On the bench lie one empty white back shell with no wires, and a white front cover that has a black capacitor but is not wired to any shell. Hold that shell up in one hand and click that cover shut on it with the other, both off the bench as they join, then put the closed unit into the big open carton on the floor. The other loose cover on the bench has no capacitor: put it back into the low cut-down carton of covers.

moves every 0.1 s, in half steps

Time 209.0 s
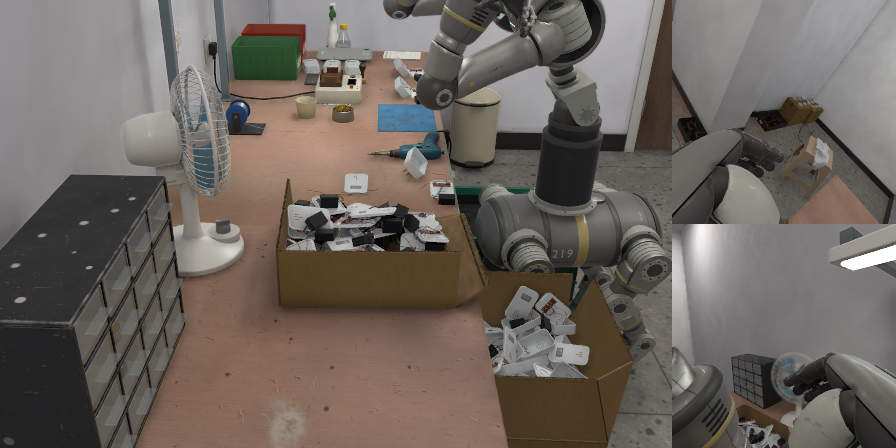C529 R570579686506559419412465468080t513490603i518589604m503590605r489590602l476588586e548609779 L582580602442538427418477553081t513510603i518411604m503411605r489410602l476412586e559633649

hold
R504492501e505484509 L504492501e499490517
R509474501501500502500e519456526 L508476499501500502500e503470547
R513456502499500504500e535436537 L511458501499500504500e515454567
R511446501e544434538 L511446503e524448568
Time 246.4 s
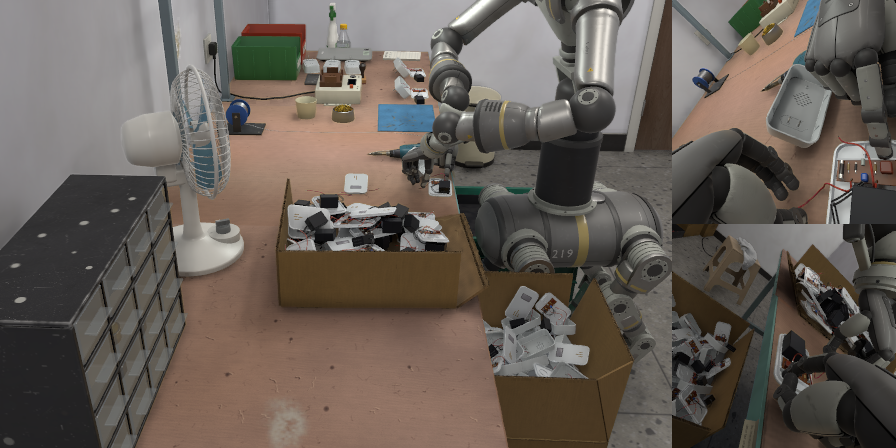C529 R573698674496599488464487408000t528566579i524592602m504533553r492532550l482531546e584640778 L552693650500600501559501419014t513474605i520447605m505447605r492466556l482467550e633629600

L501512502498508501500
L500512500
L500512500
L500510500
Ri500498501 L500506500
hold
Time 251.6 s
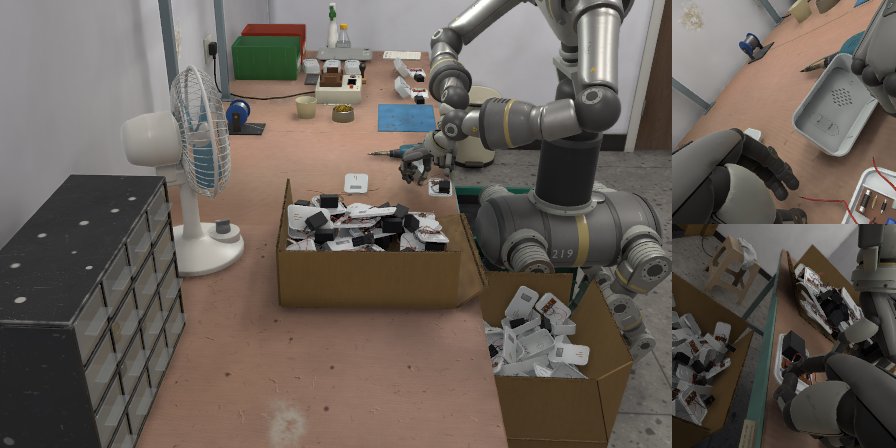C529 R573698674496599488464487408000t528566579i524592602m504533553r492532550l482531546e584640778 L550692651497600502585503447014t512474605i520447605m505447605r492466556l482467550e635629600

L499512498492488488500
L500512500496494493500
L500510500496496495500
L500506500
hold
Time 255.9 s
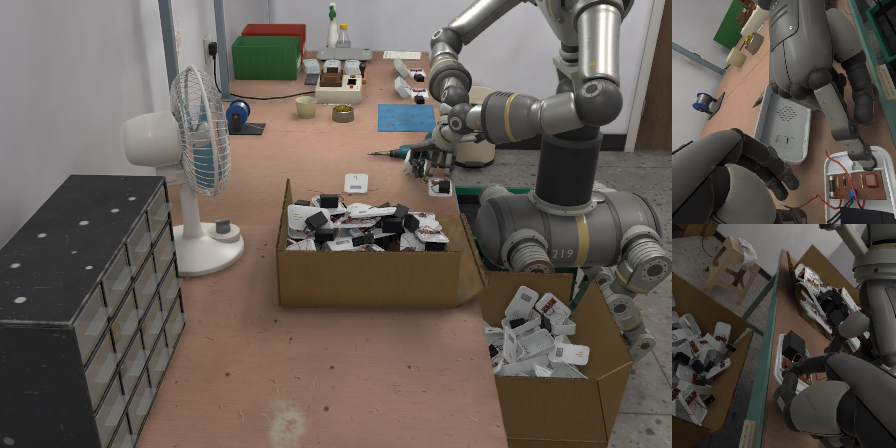C529 R573698674496599488464487408000t528566579i524592602m504533553r492532550l482531546e584640778 L555691655479597487552500415014t512474605i520447605m505447605r492466556l482467550e635624597

L500518500500502500500
L500518500
L500514500
Ri500497500 L500510500
hold
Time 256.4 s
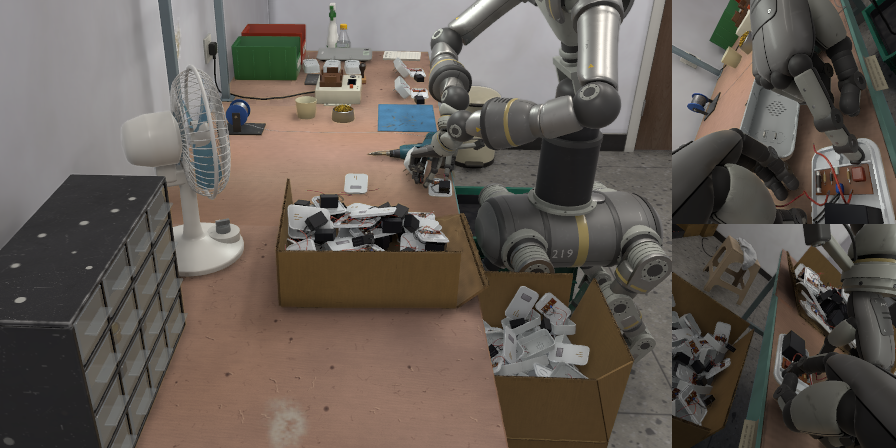C529 R573698674496599488464487408000t528566579i524592602m504533553r492532550l482531546e584640778 L555695655479597488551500414014t512474605i520447605m505447605r492466556l482467550e635626598

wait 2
Ri499498501 Lt500498500i500501500m500502500
Lt500495500i500504500m500505500
R500506500 Lt500495500m500506500
Lt500495500i500505500m500506500
Lt500495500i500505500m500506500
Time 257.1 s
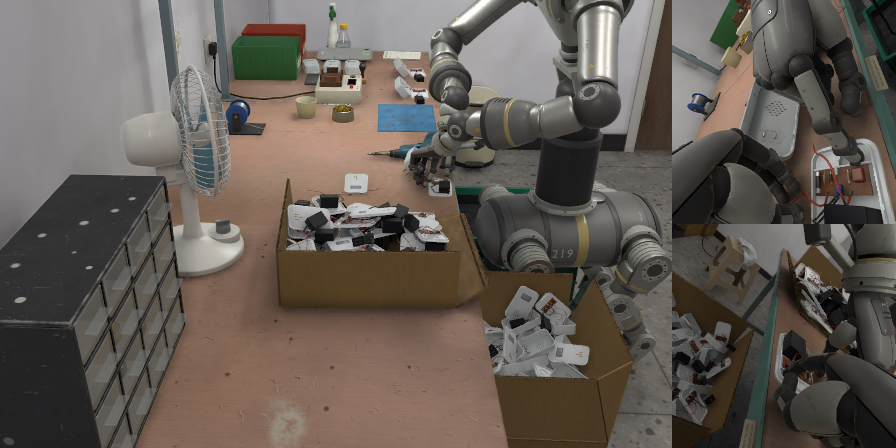C529 R573698674496599488464487408000t528566579i524593601m504533553r492532550l482531546e584640777 L555695655479597488551500414005t512469605i520451605m505453606r492466556l482467550e635626598

Ri500497502 Lt500495500i500505500m500505500
Lt500495500i500506500
Ri500496502 Lt501496499i500503499m500503499
Ri499496502 Lt501491496i499505497m499505497r500500498l500500498
Ri499496502 Lt502486494i498507497m499507496l501500498
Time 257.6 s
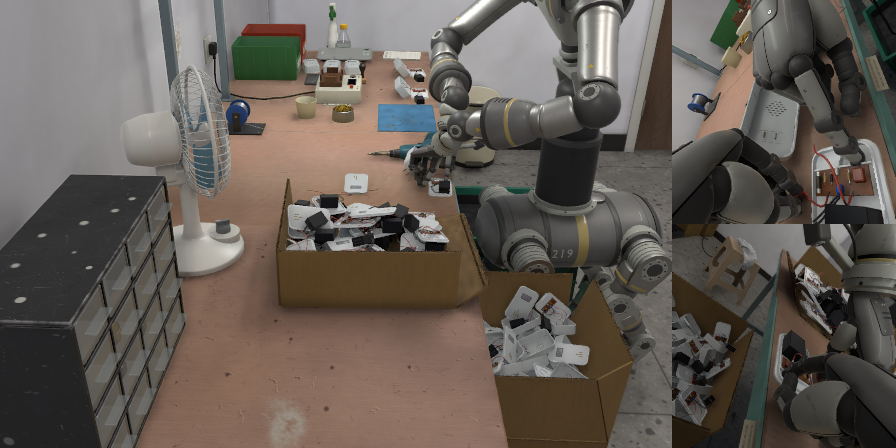C529 R573698674496599488464487408000t528566579i524593602m504533553r492532550l482531546e584640778 L555695655479597488551500414000t513464604i520456605m505458605r492466555l482467550e635626598

Lt501486494i498506497m499507496r500500497
R501506502 Lt501492497i499503499m500505498l501499498
Lt500497499i500501500m500503499r500500498
Lr500500498l500500498
Lr500500498l500500498
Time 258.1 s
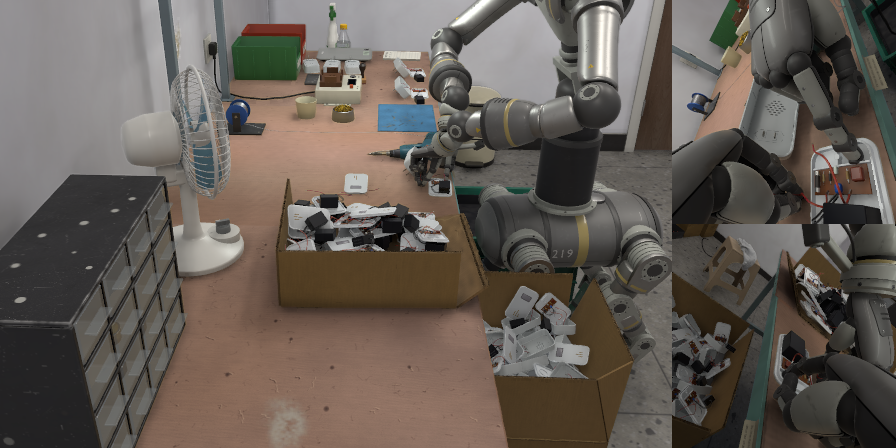C529 R573698674496599488464487408000t528566579i524593602m504533553r492532550l482531546e584640778 L555695655479597488551500414000t513463604i520457605m505458605r492466552l483467547e635626598

Ri500496501 L499498498500496500500r500500498
L501494497501490497500t500495498l500499498
L503490497503480497500r500499499
L505486496505474496500
L506488498506470498500r499499499
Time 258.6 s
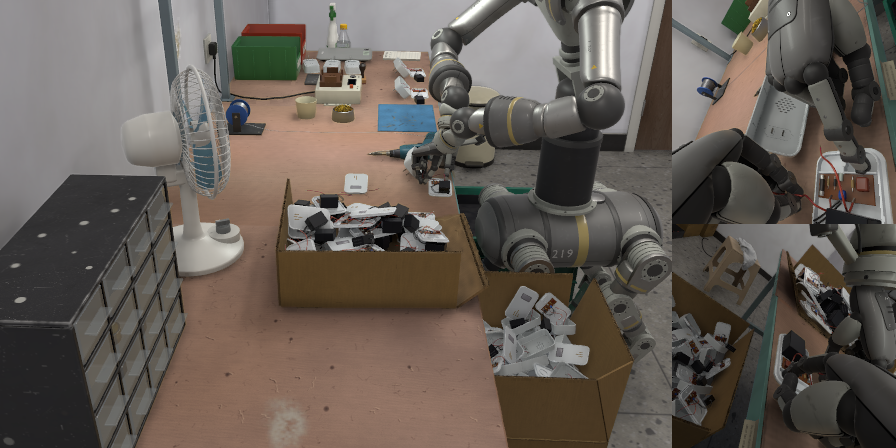C529 R573698674496599488464487408000t528566579i524592602m504533553r492532550l482531546e584640778 L556693654483598487563501422000t513463604i520457605m505458605r492465550l482466544e637626598

L506492498506468500500
L506496500508470499500
L506496500506470500500
Ri499496501 L506496500506468500500
L506496500508468499500
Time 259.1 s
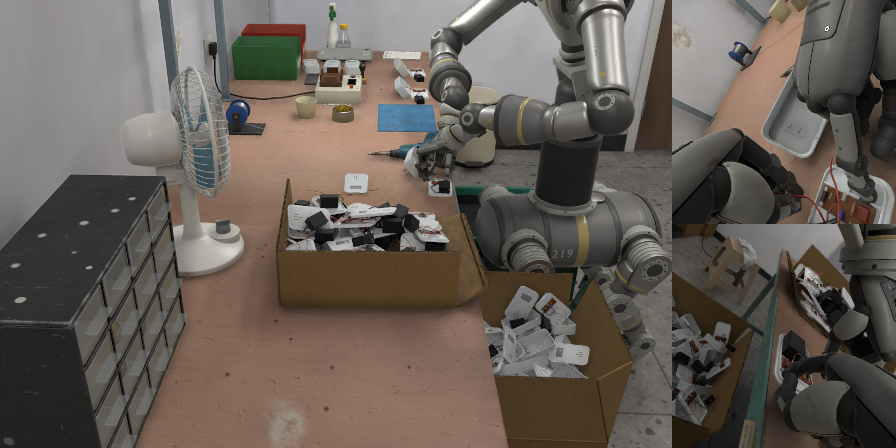C529 R573698674496599488464487408000t528566579i524592602m504533553r492532550l482531546e584640778 L558691654487599489583505445000t513463604i520457605m505458605r491465549l482466544e644631600

L506496498509468501500e523518514
L506498500507468502500
L509500501506470500500
L509502501508470499500
L508502499509468501500
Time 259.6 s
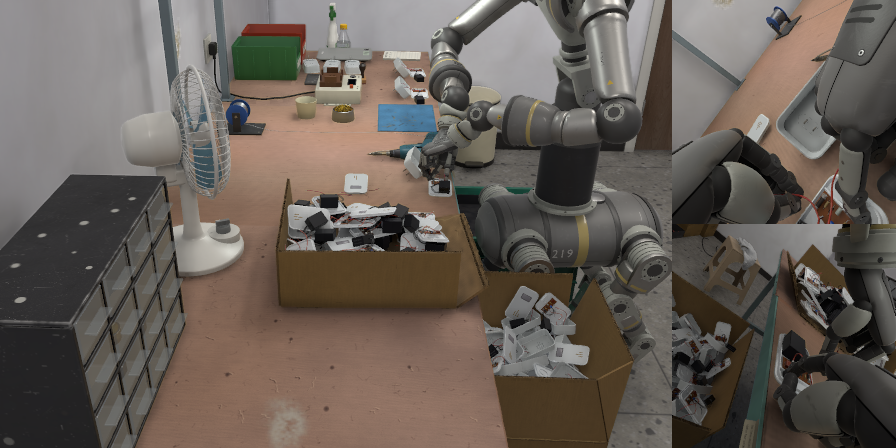C529 R573698674496599488464487408000t528566579i524592602m504533553r492532550l482531546e584639777 L560691654489599493596509472000t513463604i520457605m505458605r491465549l482466544e651638605

L509502501509468501500
L509502501506474500500
L506502500504482501500
Ri500495502 L502500499503490501500
hold
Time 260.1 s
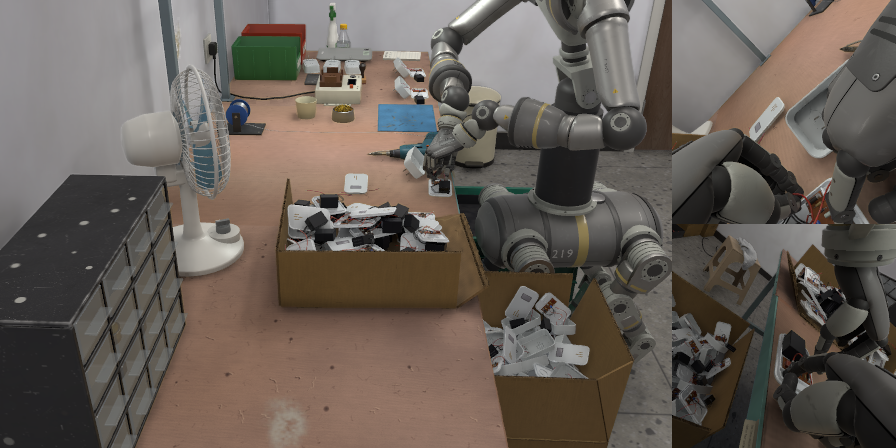C529 R573698674496599488464487408000t528566579i524592602m504533553r492532550l482531546e584639777 L562691655489599497599511494000t513462604i520457605m505458605r491465549l482466544e657644611

hold
L502500499502490499500
L504498501504478499500
L504498501504476501500
L504498499504478501500
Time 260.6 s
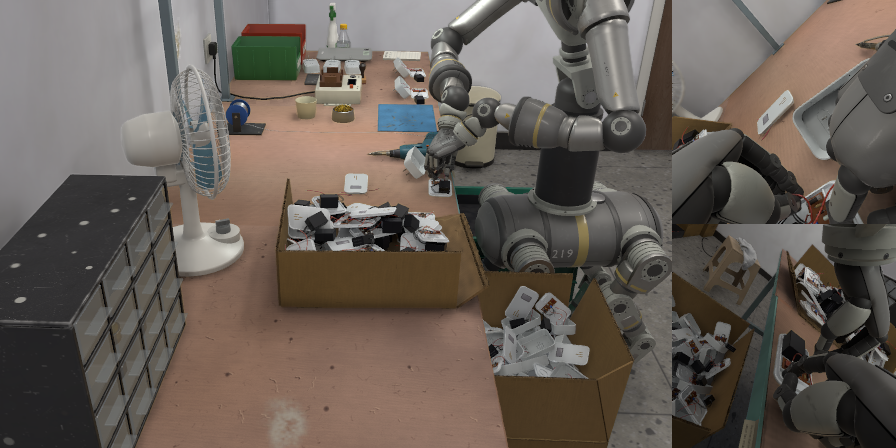C529 R573698674496599488464487408000t528566579i524592602m504533553r492532550l482531546e584639777 L563691655489599498599511507000t513462604i520457605m505458605r491465549l482466544e659647615

L504498499502486499500
hold
hold
L498500501502500499500t500496499m500502499
Ri499496502 Lt500499500i500501500m500501500
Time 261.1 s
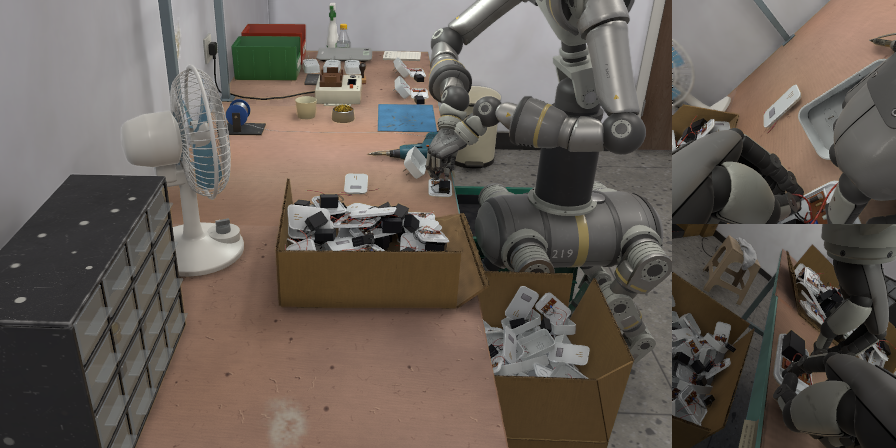C529 R573698674496599488464487408000t528566579i524592602m504533553r492532550l482531546e584639778 L563690655490599499599510513000t513463604i520457605m505458605r491465549l482466544e659649618

Lt500501500i500499500m500499500
hold
Li500499500m500499500
Ri500497501 Lt500501500i500498500m500499500
Lt500503500i500496500m500497500
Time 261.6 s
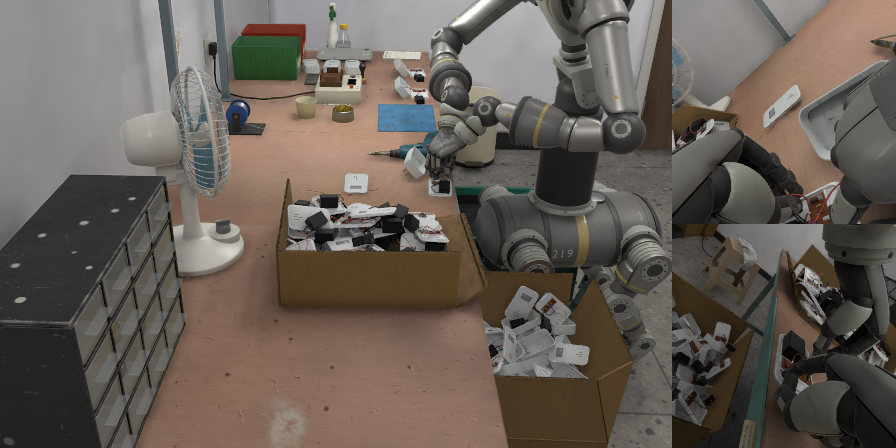C529 R573698674496599488464487408000t528566579i524592602m504533553r492532550l482531546e584639778 L563690655490599499599510513000t514464604i520455605m505457606r491465549l482466544e659649618

Lt499507500i500493500m500492500r500500502l500500501
Lt499508500m500492500r500501504l500500502
Li500496500m500494500l500501503
Lr500501504l500500503
Lr500500502l500500501
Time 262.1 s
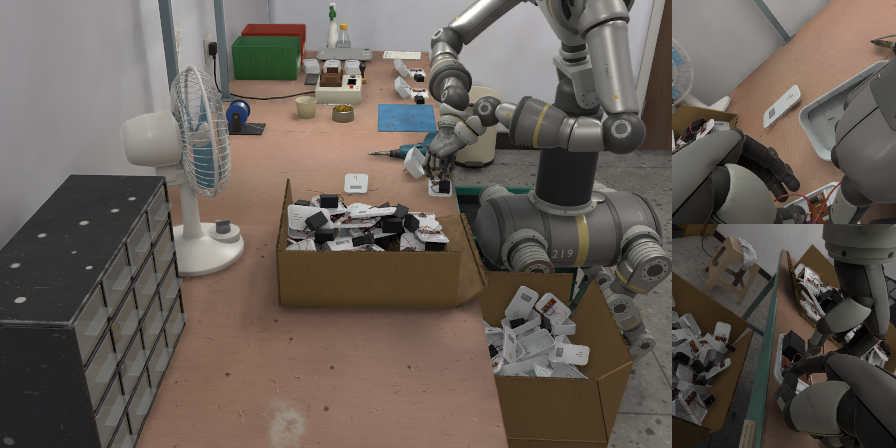C529 R573698674496599488464487408000t528566579i524593602m504533553r492532550l482531546e584639778 L563690655490599499599510513012t513473604i520448605m505448605r491466554l482466548e659649618

Lr500500502l500500501
Lt500501501l500500501
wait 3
L499496498i500499500m500499500
L499490496
Ri499496501 L499482496
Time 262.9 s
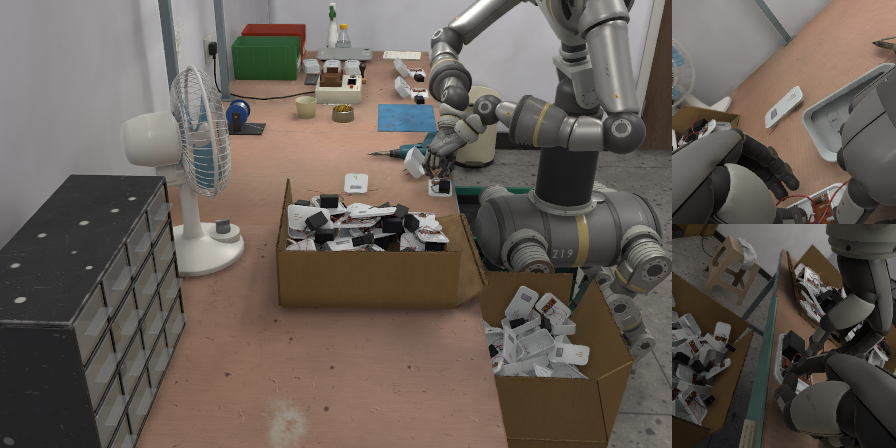C529 R573698674496599488464487408000t528566579i524593602m504533553r492532550l482531546e584639778 L563689654490599499599510513014t513474605i520447605m505447605r491466555l481466549e659648617

L500476494
L499472492
L500474494
L499480496
Ri500496501 L499486496
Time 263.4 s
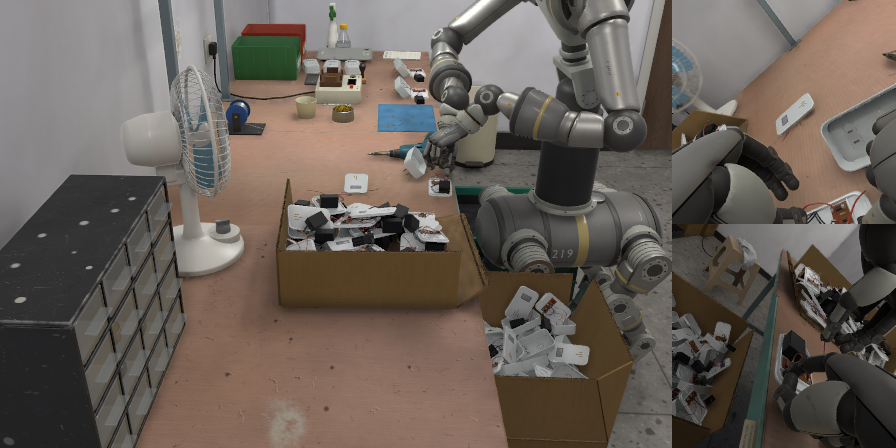C529 R573698674496599488464487408000t528566579i524593602m504533553r492532550l482531546e584639778 L563682653490599499599510513014t513474605i520447605m505447606r491466555l481466549e658646614

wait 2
Ri500495502
Ri499495502
hold
R501502502
R499494504
R499480509
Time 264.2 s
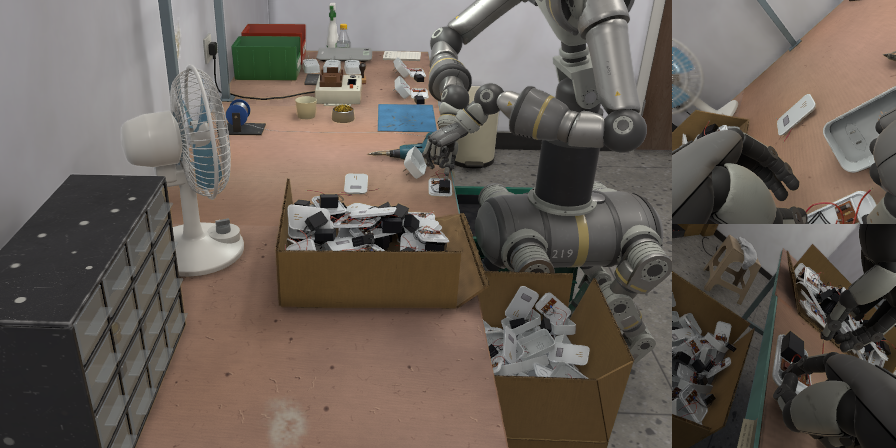C529 R573696675496599489464488407000t528566579i523589603m504533553r492532550l482531546e583638779 L563682652490599499599510513014t513474605i520447605m505447606r491466555l481466549e658646614

R499466515
R496448527i501502499
R494438540i501504499
R487436552
R484438562
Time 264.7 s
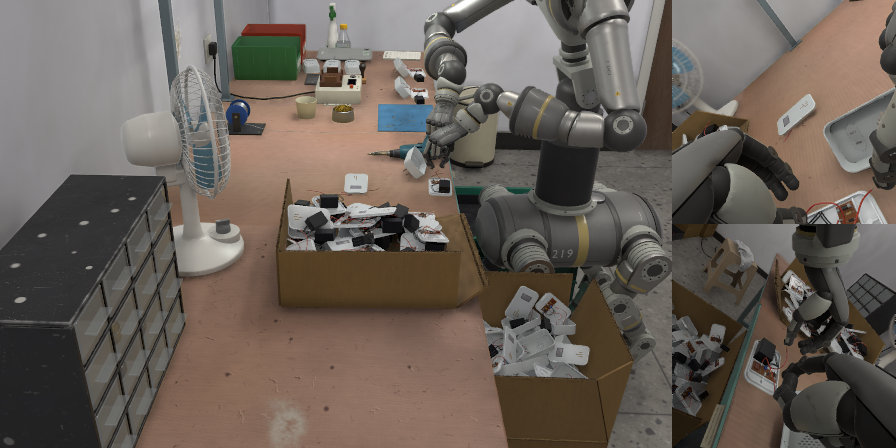C529 R571682685496599489464488407000t528566579i524592602m504533553r492532550l482531546e580631788 L563682652490599499599510513014t513474605i520447605m505447605r491466555l481466549e658646614

R483442566 L501500504500494500500
R482450562497502497500 L505502509500486500500
R484460547491504490500 L509502514499478498500e500526532
R486468530487506485500 L512502517499472498500
R489476512483508480500 L512502517501470497500
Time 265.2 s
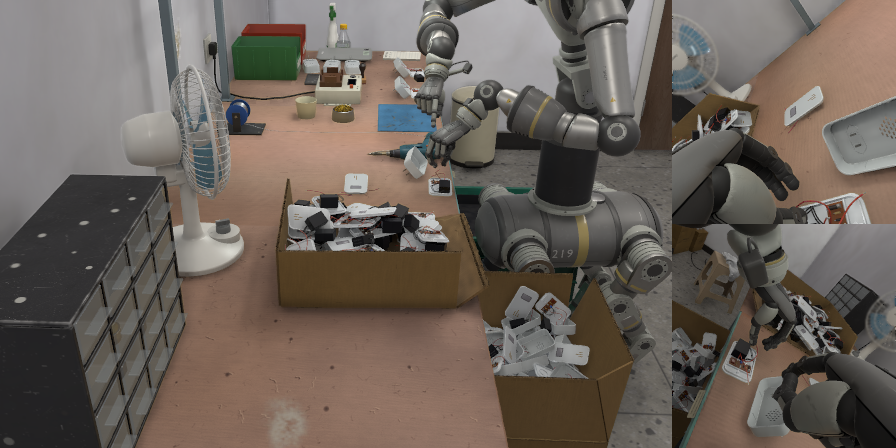C529 R566670698503598481459484410000t528566579i524592602m504533553r492532550l482531546e580620804 L565682656491600497594509531014t513474605i520447605m505447606r491466555l481466549e658651621

R493480498479510475500 L512504517501470497500
R494482494477512474500 L510504518499470498500
R492484496477512474500 L510504518499470498500
R493484498477510474500 L511504515501472497500
R492482496478510476500 L511506513501474497500
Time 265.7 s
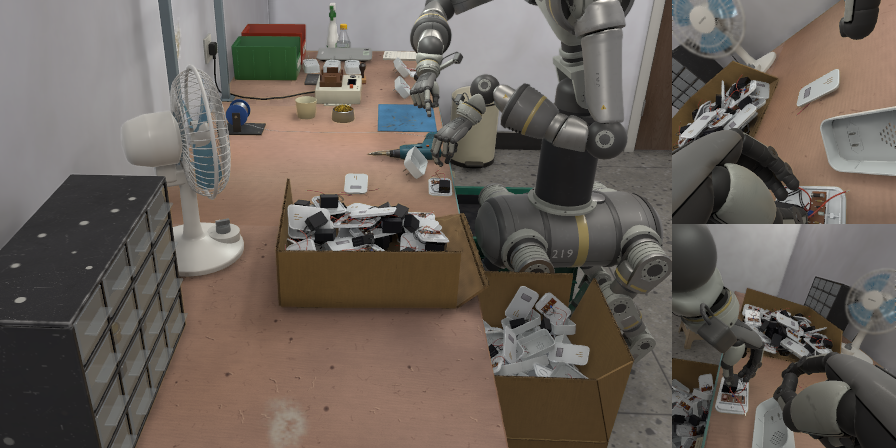C529 R565664696524588459446478419000t528566579i524592602m504533553r492532550l482531546e582619808 L568683660494600496582507557014t513474605i520447605m505447606r491466555l481466549e658660635

R490482495478510476500 L505516509500484500500
R491482497477510474500 L501522504500494500500
R491482499477512474500 L500526500
R491482499477510474500 L500526500e503498497
R489482499479510473500 L500522500e503498495
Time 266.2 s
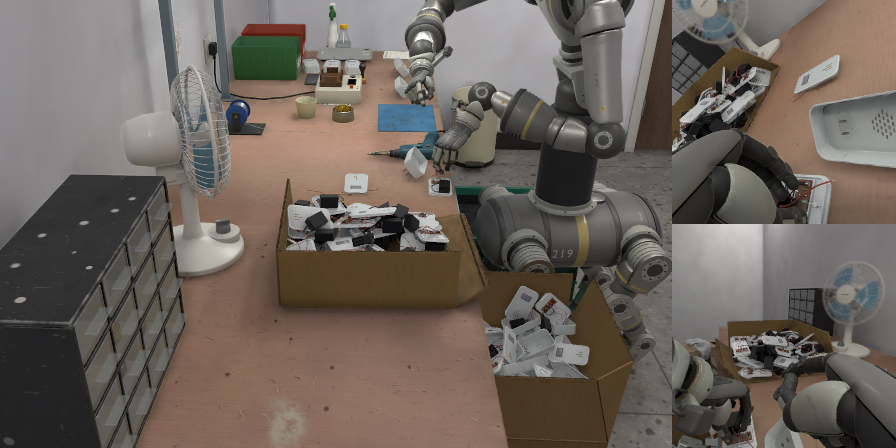C529 R563658695538569439432476431000t528566579i524592602m504533553r492532550l482531546e582617811 L569689661495600496579507561014t513474605i520447605m505447606r491466555l481466549e659661639

R487480500479512473500e517522507 L497516499t500497500i500501500m500502500l501501501e501500497
R489482499477510474500e535552506 L499508498t500494500i500505500m500505500
R488482502477510474500e548570499 Lt500494500m500505500
R487482500477510474500e560582491 L497500499t500494500i500505500m500506500
R488484502477510474500e562582484 L495502497t500494500i500505500m500506500
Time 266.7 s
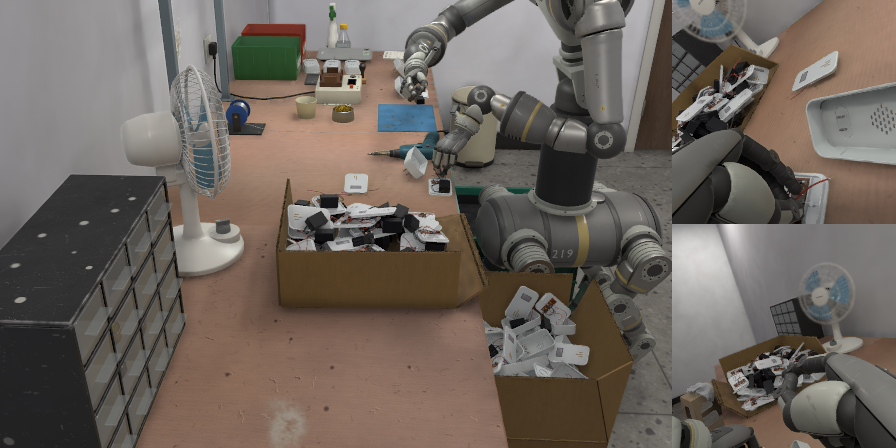C529 R560652694546543423420482442000t528566579i524592602m504533553r492532550l482531546e592630811 L568691661495600496579507561002t513467605i520452605m505453606r491466555l482467550e659661639

R486484502477510474500e555570480 L495500497i500505500m500506500
R485484505477512474500e546556479 L497500497t500497499i500505500m500503499
R485484505478512476500e541546478 L497500497t500492497i499502499m500503498
R485484505478510476500e537538478 Lt501487494i499504497m500505496r500500498l500500498
R485486505477510474500e533534477 L500500500500498500500t501484493i498504497m499507496
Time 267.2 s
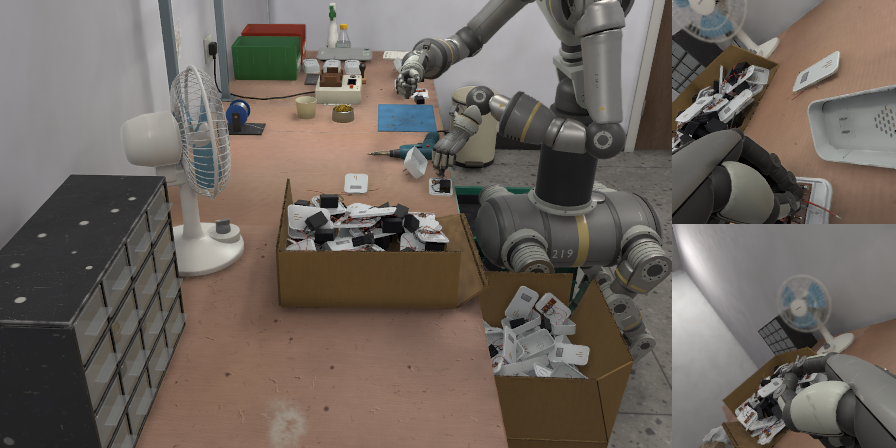C529 R555647695545514412412491454000t528566579i524592602m504533553r492532550l482531546e605645805 L567691660494600496579507561000t514460603i519457604m505457605r491466554l482467549e659661639

R485486505477510474500e534536474 Lt500488495r500500497l501500498
R483486505475510474500e536538469 L503500497500492500500m499504498l501499498
R482488508476510476500e539536464 L506500494500486500500t501490496m500504498r500500498
R482488510476510476500e538534463 L510500493500480500500t501489495i499505498r500500498l500500498
R482488508475510474500e537532459 L510500493500478500500r500500498l500500498
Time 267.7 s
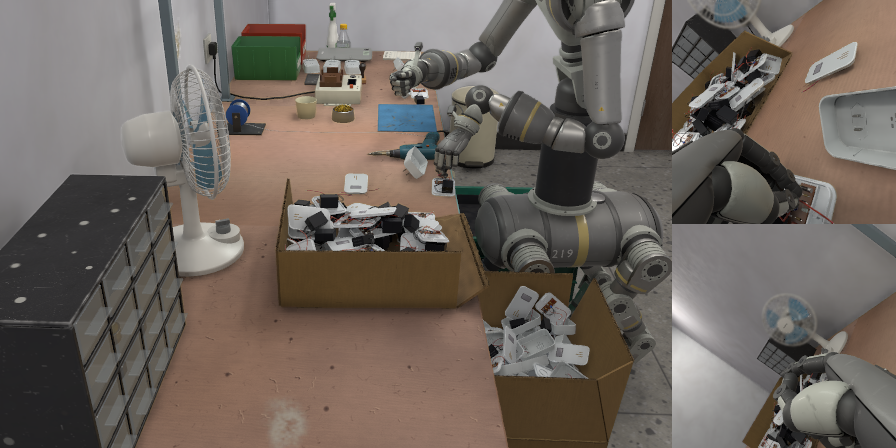C529 R550642697536483408407504463000t528566579i524592602m504533553r492532550l482531546e615655797 L569691659495600495571507570000t513459603i519455605m505458604r492466551l482466546e659662642

R482492508475510474500e537532457 L510502493500478500500r500500498
R482492510476510476500e538528454 L508502493500482500500r500500498l500500498
R483492512476510478500e535524453 L505502496500490500500r500499498l500499498
R481492512474510479500 Ll500500499
R481494512474510477500 Lt501495498i500503499m500501499r500500501l500500501
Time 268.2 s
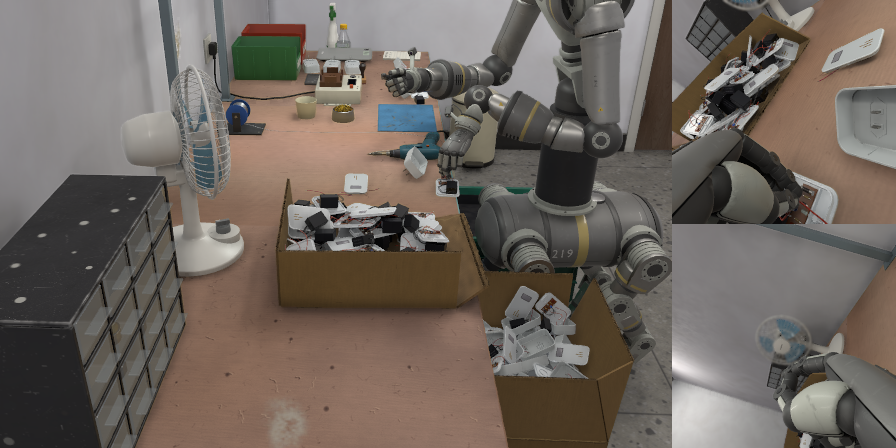C529 R544639701520455413406517469000t528566579i524592602m504533553r492532550l482531546e625662785 L571691658495600495563507577000t513459603i519455605m505458604r492466548l482466543e659663645

R481494512474510477500 Lt500506500i500497499m501494500r500501503l501501504
R481494514474510477500 L501500502t499513501i500493500m501490501r500500506l500501504
R480496515474510477500 L504500505t500514502m501490502r500500505
R480498517474512479500 L504500507m500494501
R480498517472512479500 L504500505r500500502l500500501
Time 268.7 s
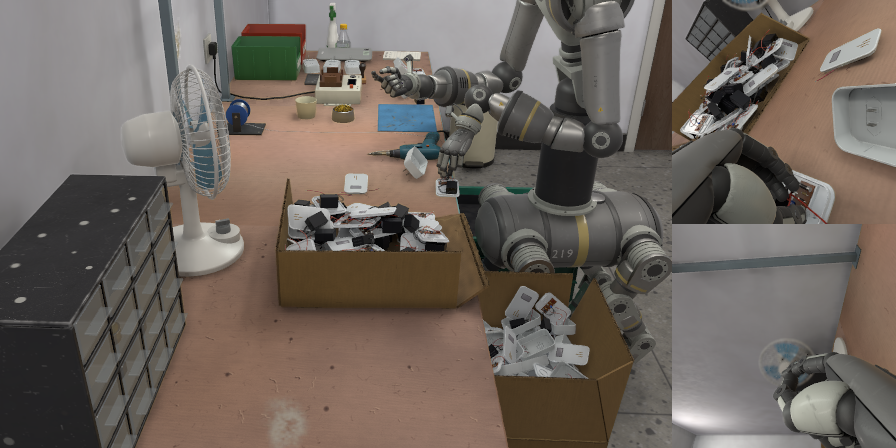C529 R538637705499432427409530473000t528566579i524592602m504533553r492532550l482531546e631665776 L571691659495600495563507577012t513473605i520448605m505448605r492466555l482467548e660663646

R482498516472512479500 L503500503l500500501
R482500516473512481500 L503498503l500500501
R481500519471512482500 L501490504500506500500l501500502
R481502521471512482500 L498480501500512500500
R481504521471512482500e518502463 L497470499500520500500
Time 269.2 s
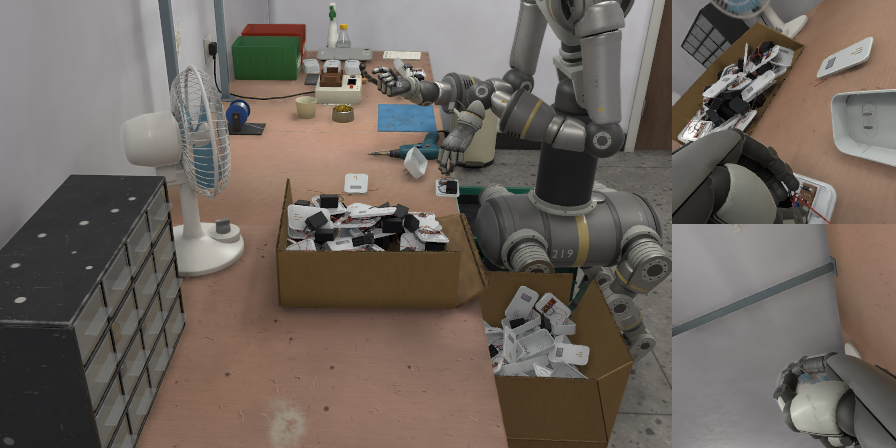C529 R532637711478417449412539474000t528566579i524592602m504533553r492532550l482531546e637666764 L571688659495600495568507573013t513474605i520448605m505447605r492466556l482467550e660663644

R483506520471514482500e515500468 L497462499500524500500
R483506520472514484500e514498464 L498466501500522500500
R484506522472514484500e513496460 L498476501500516500500
R484508522472514486500e513496460 L497488499
R488506521475514487500e509496463
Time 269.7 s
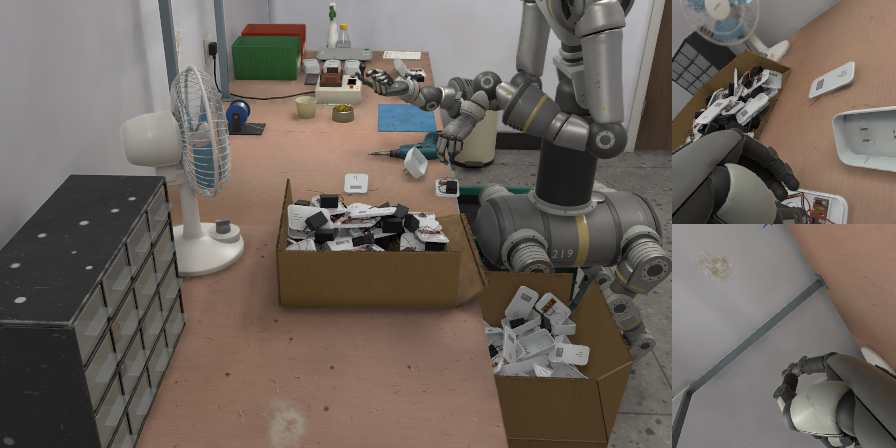C529 R527639718460411476415545474000t528566579i524592602m504533553r492532550l482531546e640666754 L571681659494600496578507563013t513474605i520448605m505447605r492466556l482467550e659660638

R490506516482510489500e508496472 L500500500
R492502509487506494500e503496482
hold
R499500503
hold
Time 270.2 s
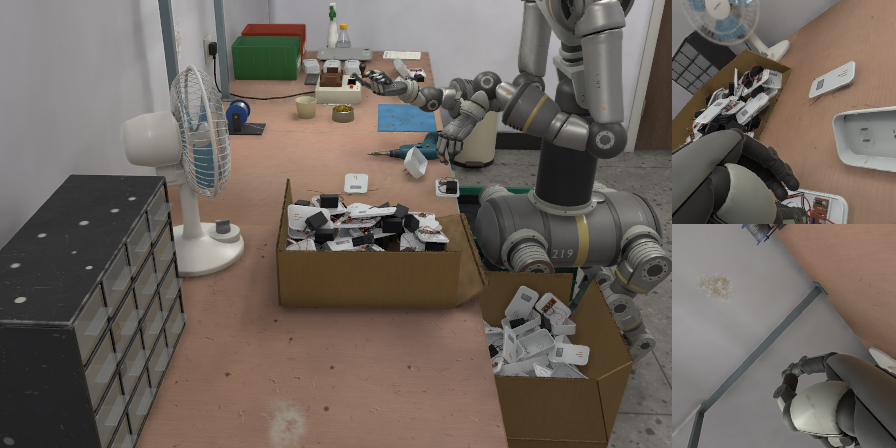C529 R526639720455412485416547473000t528566579i524592602m504533553r492532550l482531546e641665750 L571681659494600496578507563013t513474605i520448605m505447605r492466556l482467550e659660638

hold
L499500498500504500500t500502500i500498500m500499500
L499500496499510498500t500505500i500495500m500495500
L499500492499516498500t500508500i500492500m500492500
L499500490499522498500t500510499i500490500m500490500
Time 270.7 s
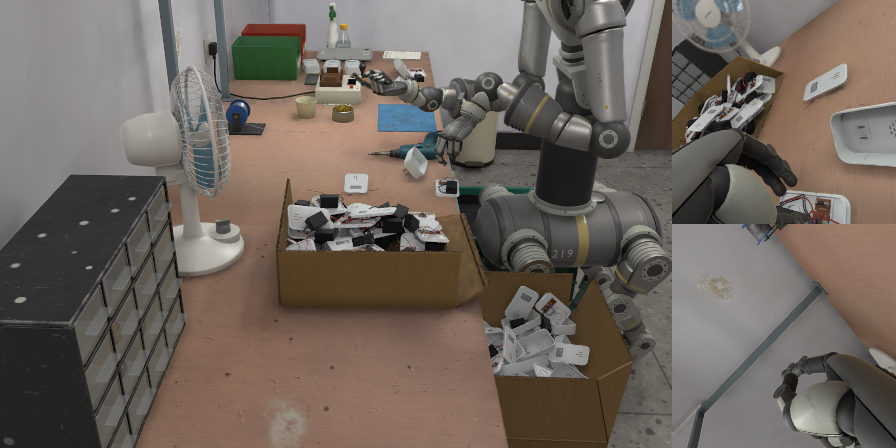C529 R526639720455412485416547473000t528566579i524592602m504533553r492532550l482531546e641665750 L571681658495600496583506555025t513479605i520442605m505441605r492466556l482467550e660659635

L501500489501526497500t500511499i500489500m500489500
L499500490501526497500t500512500i500489500m500489500
L499500490501526497500t500512500i500489500m500489500
L499500490501528497500t500512500i500489500m500489500e503470451
L498500488501528497500t500509500i500491500m500492500e501466449
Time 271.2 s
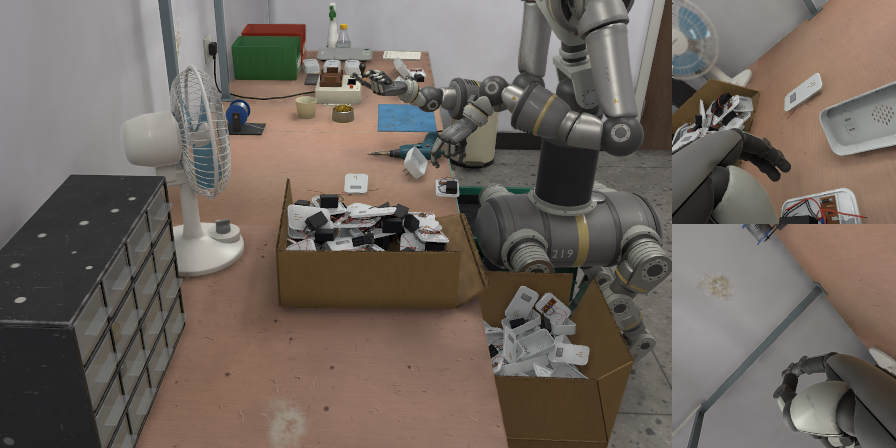C529 R526639720455412485416547473000t528566579i524592602m504533553r492532550l482531546e641665750 L571681655497600498595504532060t513497604i520424605m505424605r492466556l482467550e661652623

L498500488501528497500m500495500e500468454
L499500490501526497500i500498500e501468456
L499500490501526497500
L499500490501528497500
L499500490499528498500
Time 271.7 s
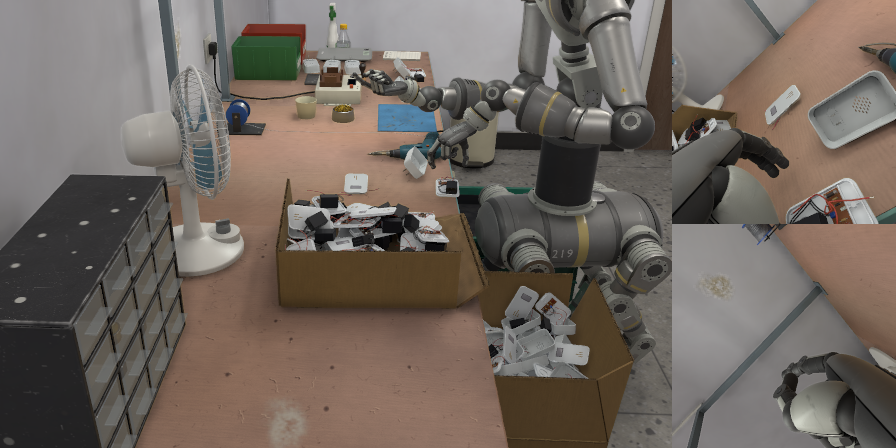C529 R526639720455412485416547473000t528566579i524592602m504533553r492532550l482531546e641665750 L570681652499600499600501506067t513501604i520421605m505421605r492466556l482467550e661643611

L499500490500526500500
L499500490502522499500
L499500492501516497500
L498500494501512497500
L499500498
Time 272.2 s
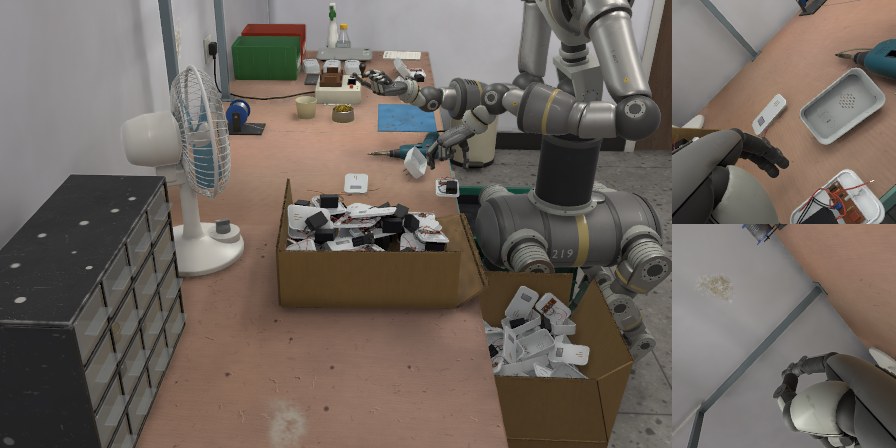C529 R526639720455412485416547473000t528566579i524592602m504533553r492532550l482531546e641665750 L570682650500600500599500489067t513501604i520421605m505421605r492466556l482467550e659635603

hold
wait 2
Rt501501500i500502499m500500501
Rt508505498i500510495m500497512r500499504l500500501
Rt515511495i499516491m500516543r499503530l500498512
Rt517515489i498523484m499562549r496538551l494515536
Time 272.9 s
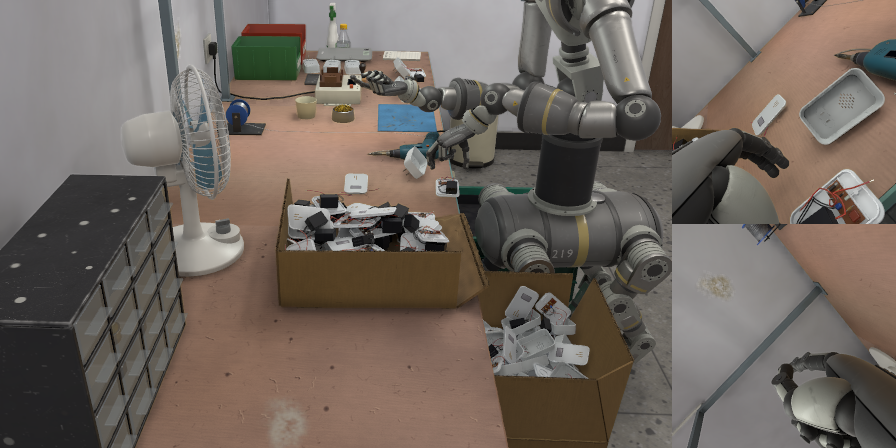C529 R526639720455412485416547473000t539572578i524605596m504536584r492529568l482529553e641665750 L570681650500600500599500489067t513501604i520421605m505421605r492466556l482467550e659635603

Rt512517484m499592521r494580535l485554536
Rr495583505l484571512
Rt500507491i499503496m500536484r497551485l488554491
Rt498502498i500502497m500510492r499517488l497524486
Rt498500501i500503497m500507493r499507493l501507494
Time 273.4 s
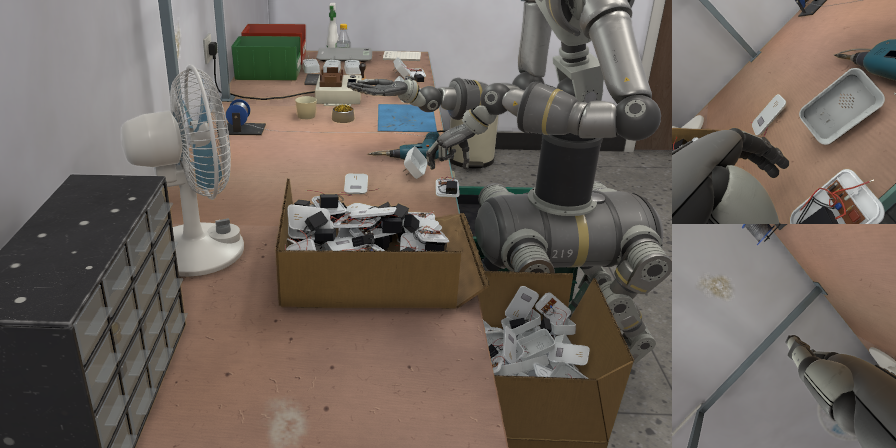C529 R526639720455412485416547473020t547587562i522617586m503623591r486616587l465600574e641665750 L570681650500600500599500489067t513501604i520421605m505421605r492466556l482467550e659635603

Rt499500501m500506494r500506494l502503497 L500504500
Rl501502498 L500512500
Ri500503496r500502498 L502524499499500503500
Rt500500499i500502498 L501536497
L501542497501498502500
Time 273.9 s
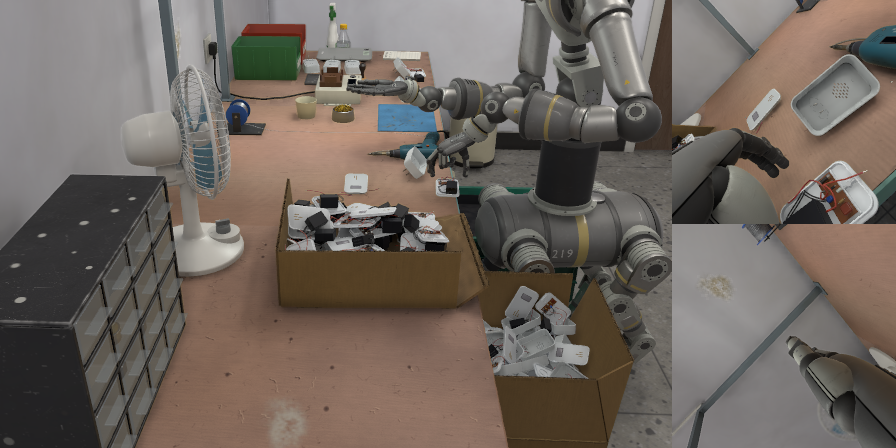C529 R526639720455412485416547473025t546587563i522621582m503629586r485622582l467603572e641665750 L570688650499600500599501489067t513501604i520421605m505421605r492466556l482467550e661637605

Ri500502498 L499540498
L500534500
L500524500
L500516500
Rt500501500 L500510500
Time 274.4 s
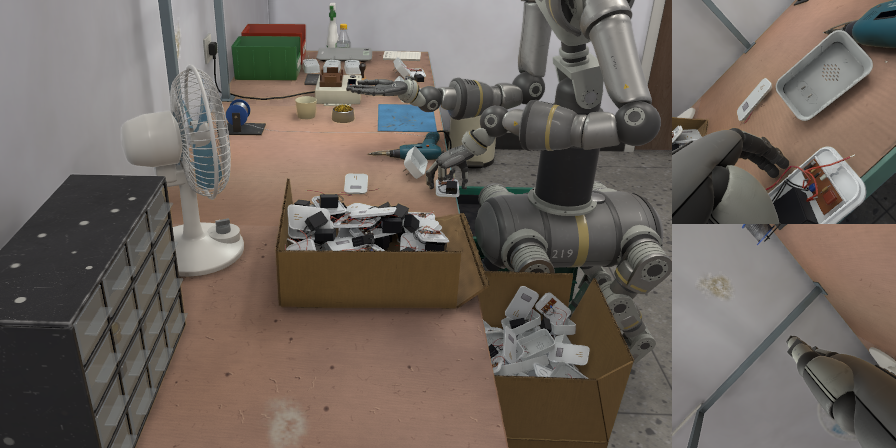C529 R526639720455412485416547473025t546587562i522621581m503629586r485622582l467603572e641665750 L570695650499600500599501490067t513501604i520421605m505421605r492466556l482467550e662640608

L500506500501500502500
hold
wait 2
Rt501500500 Lt500496500i500504500m500504500
Lt500495500i500505500m500505500
Lt500495500i500505500m500505500
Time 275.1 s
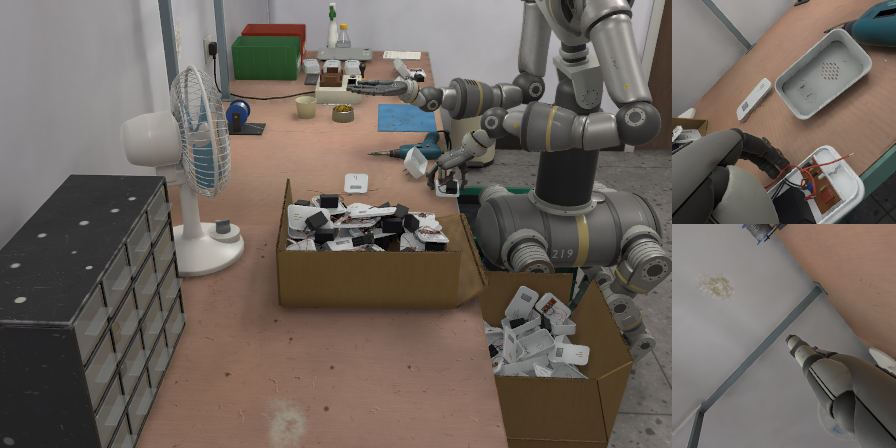C529 R526639720455412485416547473025t548587562i522621581m503629586r485622582l467603572e641665750 L570696650498600500599502490061t513498604i520424605m505424605r492466556l482467550e662640608

Rt498501501 Lt500495500i500505500m500505500
Rt497501501 Lt500495500i500505500m500505500
Lt500495500i500505500m500505500
Rt499500500 Lt500495500i500505500m500505500
Rt499500500 Lt500497500i500501500m500501500
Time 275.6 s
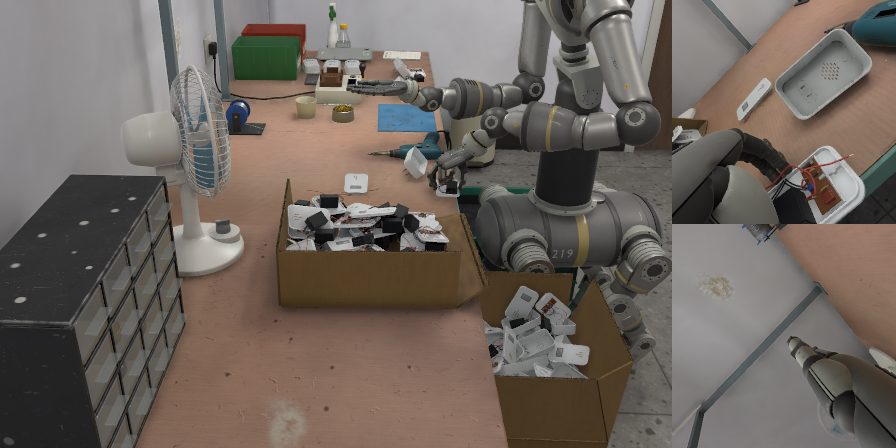C529 R526639720455412485416547473024t545588563i522621581m503629586r485622582l467603572e641665750 L570695650498600500599502490050t513493604i520430605m505430605r492466556l482467550e662640608

Rt501500500 Lt500492500i500503500m500503500r500500499l500500499
Lm500503499r500500498l500500498
Rt502500500 Lt500491500i500504500m500504499r500500497
Ll500500498
Li500504500r500500498
Rt499500500 Lr500499498l500499498
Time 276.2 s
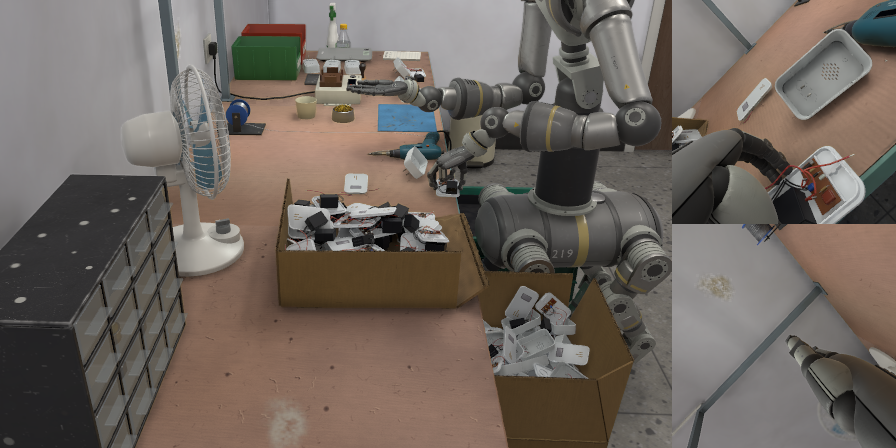C529 R526639720455412485416547473025t547587562i522621581m503629586r485622582l467603572e641665750 L570695650498600500599502490049t513492605i520430605m505430605r492466552l482467547e662640608

hold
Lt500496500i500502500m500502500r500499500l501500500
Rt501500500 Lt500500499i499500500m500501500r500501501l500501501
Lt500501500i500499500m500499500
Li500499500m500499500
Lt500501500i500499500m500499500
Li500499500m500499500
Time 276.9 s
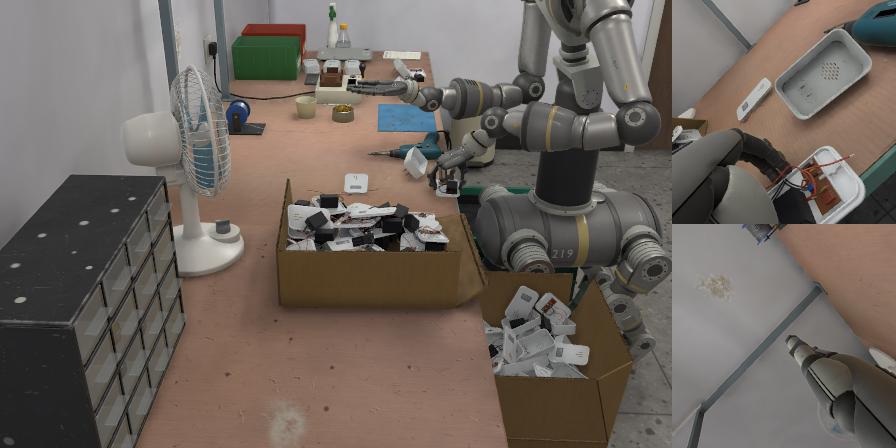C529 R526639720455412485416547473025t547587562i522621581m503629586r485622582l467603572e641665750 L570695650498600500599502490053t512494604i520429605m506429605r492467552l482467547e662640608

hold
L500502500
hold
L500502500t500500501
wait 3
Lt500498500i500502500m500502500r500499503l500500503
Lt501494500i500504500m500504500r500499501l500500501
Lr500499499
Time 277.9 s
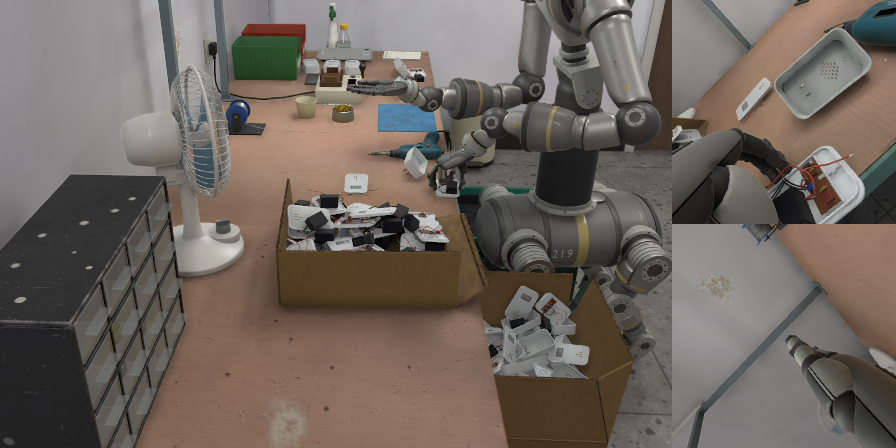C529 R526639720455412485416547473025t547587562i522621581m503629586r485622582l467603572e641665750 L570696650498600500599502490051t512493605i520429605m506429605r492466554l482467549e662640608

Ll501499498
Lt500494500i500504500m500504500r500500498
hold
Ll500500499
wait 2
L500500500
hold
L498496501
L496494499
